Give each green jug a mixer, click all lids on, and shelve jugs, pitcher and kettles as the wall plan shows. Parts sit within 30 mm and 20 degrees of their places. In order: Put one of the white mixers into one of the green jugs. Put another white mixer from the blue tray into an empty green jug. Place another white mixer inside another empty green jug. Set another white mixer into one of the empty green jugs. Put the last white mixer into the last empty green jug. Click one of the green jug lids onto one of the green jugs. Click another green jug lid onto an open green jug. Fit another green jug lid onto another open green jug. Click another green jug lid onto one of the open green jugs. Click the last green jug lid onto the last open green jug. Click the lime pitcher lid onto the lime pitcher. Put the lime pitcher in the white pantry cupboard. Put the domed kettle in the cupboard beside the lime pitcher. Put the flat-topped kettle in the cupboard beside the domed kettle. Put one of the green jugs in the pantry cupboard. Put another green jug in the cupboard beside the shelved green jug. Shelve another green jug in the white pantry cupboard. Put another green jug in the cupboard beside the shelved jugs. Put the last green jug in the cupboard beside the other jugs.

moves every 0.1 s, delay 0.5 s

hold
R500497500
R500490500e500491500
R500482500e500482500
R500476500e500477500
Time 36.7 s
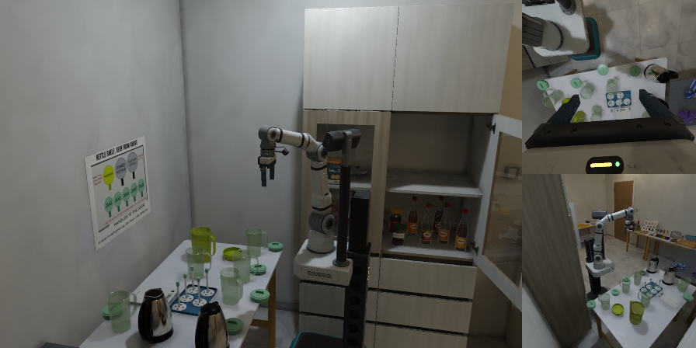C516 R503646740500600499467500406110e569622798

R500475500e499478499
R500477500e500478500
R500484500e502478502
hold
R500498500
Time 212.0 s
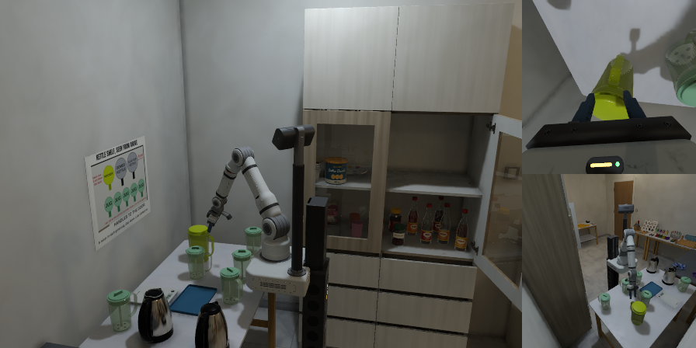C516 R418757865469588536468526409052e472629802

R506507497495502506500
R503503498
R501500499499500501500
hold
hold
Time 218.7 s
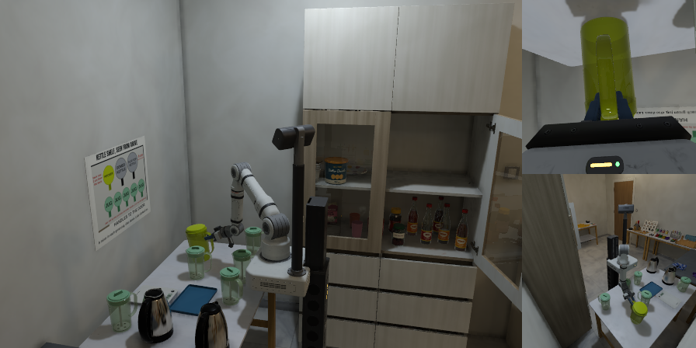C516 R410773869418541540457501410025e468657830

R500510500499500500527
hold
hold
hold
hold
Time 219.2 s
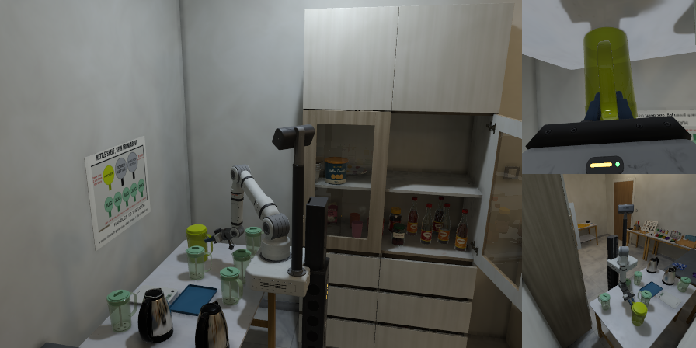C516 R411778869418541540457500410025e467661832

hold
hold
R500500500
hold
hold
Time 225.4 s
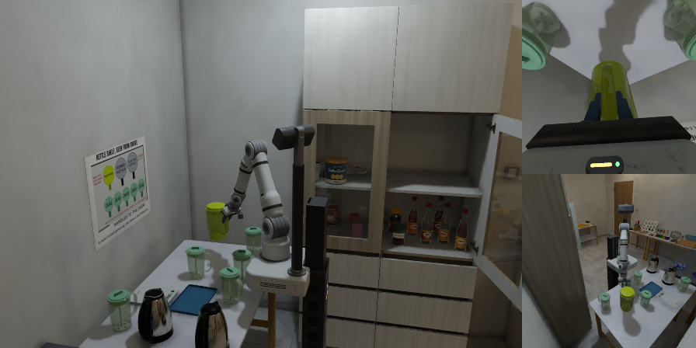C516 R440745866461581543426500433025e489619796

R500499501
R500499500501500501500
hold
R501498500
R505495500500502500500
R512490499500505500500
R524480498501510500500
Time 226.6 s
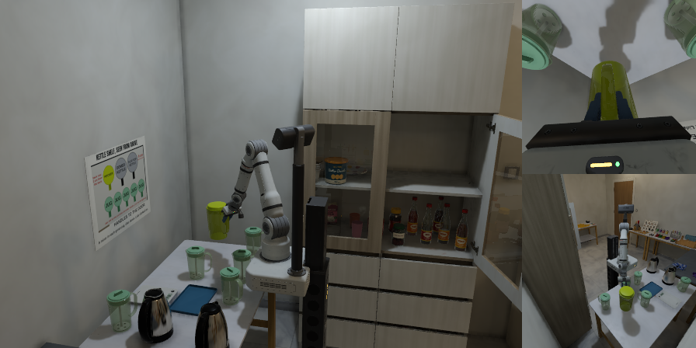C516 R442743866462581544424500435025e491618795

R553470495500513500500
R554471495500512500500
R554471493500511500500
R554472491500510500500
R554473488501510500500
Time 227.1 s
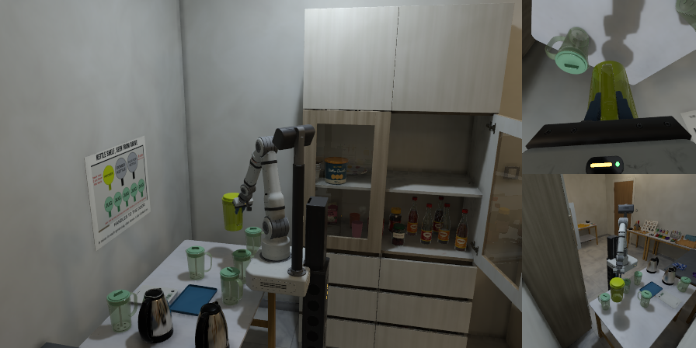C516 R461730865474581552411500455025e504610777

R553474486501510500500
R551474484500510500500
R550474481500509500500
R549474478501510499500
R549474475501510499500
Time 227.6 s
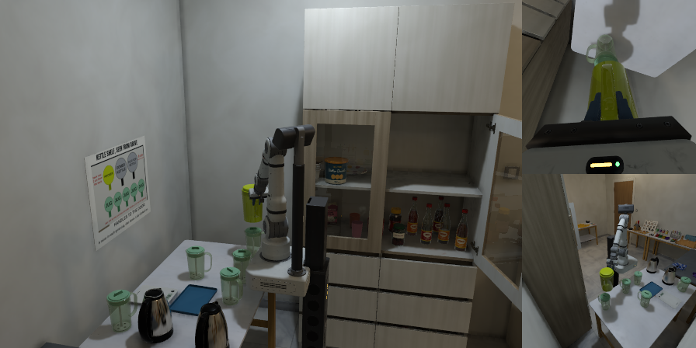C516 R488715861485581556403500475025e514608755

R547474472500511499500
R545474471500511500500
R544474469500512499500
R543473467500513499500
R541472466500514499500
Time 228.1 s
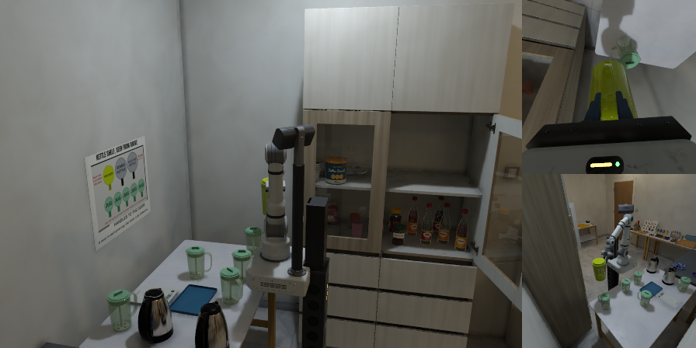C516 R514701852494581558400499491025e512610733

R539471465500515499500
R538470464500516499500
R538469463500517499500
R537468462500518499500
R535468462500518499500
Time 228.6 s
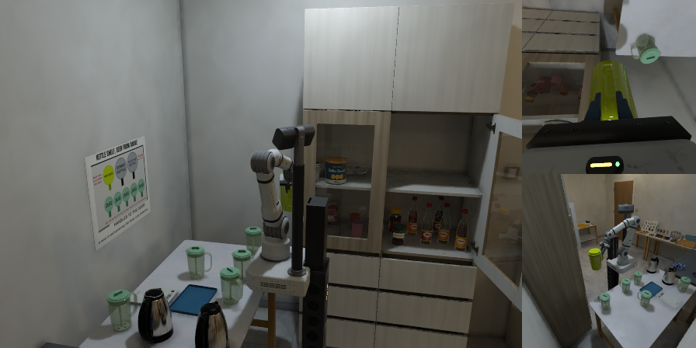C516 R539687835507581558401499513025e496617719

R532469463500518500500
R529472467500516500500
R522479475500512499500
R514486483500508499500
R507493491
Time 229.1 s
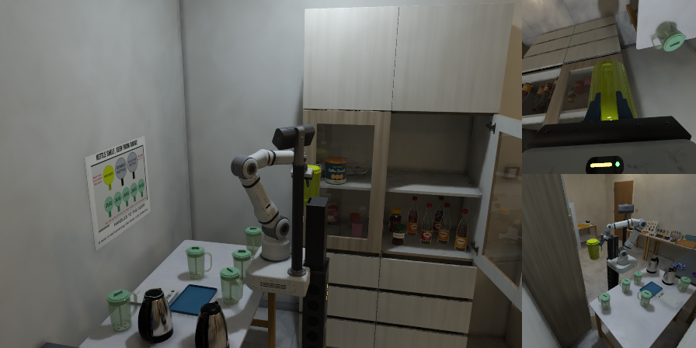C516 R556673818521581555407499537025e475622722

R503497497500502500500
hold
R500499500500500499500
R500499500
hold
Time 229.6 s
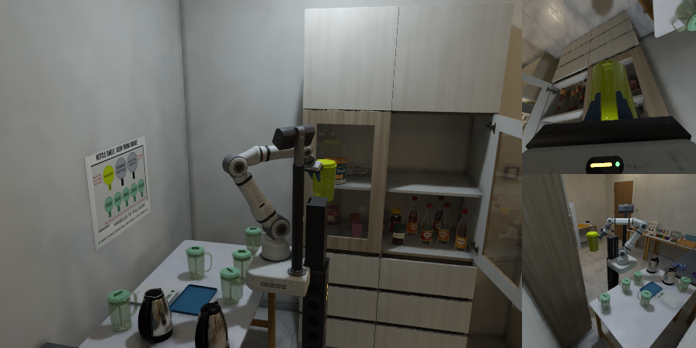C516 R570660802534581548420499559025e465623734

B498500501
B495500502
B491500503
B487500506
B482500508
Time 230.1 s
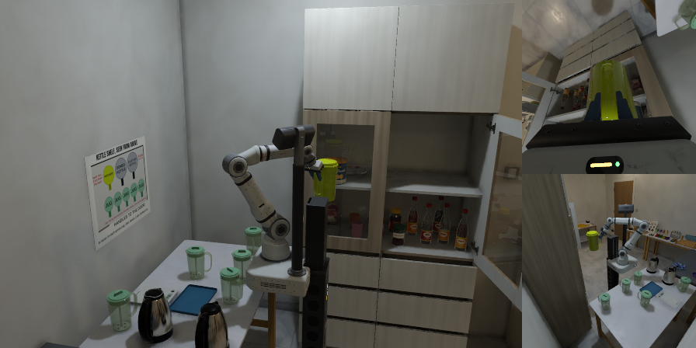C516 R571659801536581546421500561025e465623734

B478500512
B475500514
B472500516
B468499517
B464499519
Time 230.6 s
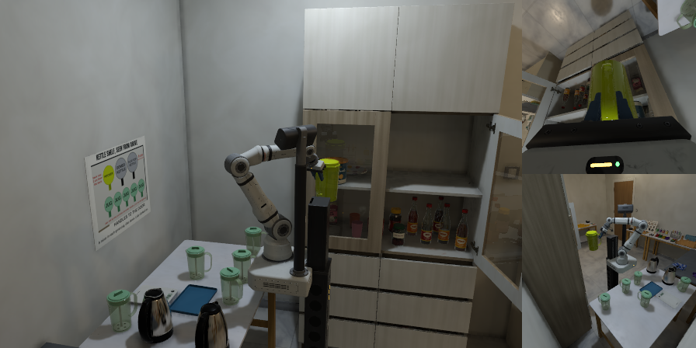C516 R574659800536581546421500561025e469623733

B461499520
B459499522
R499500500 B456498523
B453498524
B450498523
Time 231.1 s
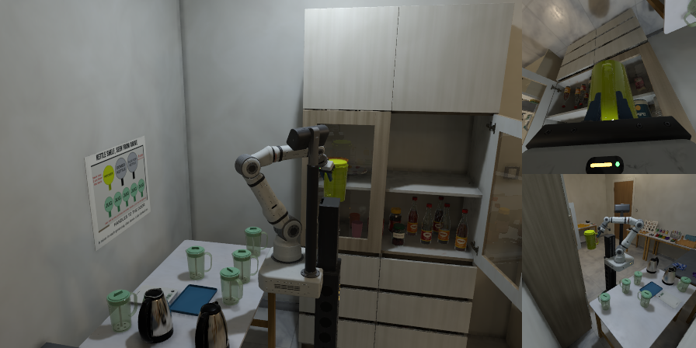C516 R584659798535581547420500560025e483623728

B448498523
B447497524
B446497524
B444497523
B443497522
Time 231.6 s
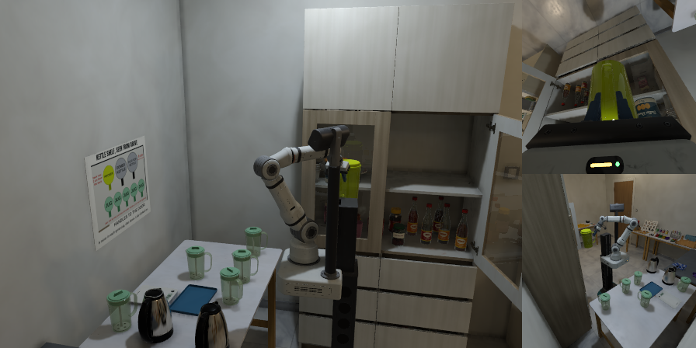C516 R605659795532581549416500555025e505623720

B442497522
B442497521
B442497520
B442497519
B443496517
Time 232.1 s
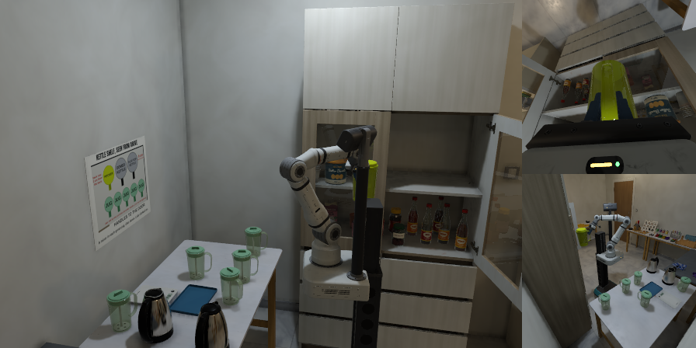C516 R628659794529581551413500549025e534623712

B444496516
B444497513
B445497512
B447497513
R500499500 B449497514
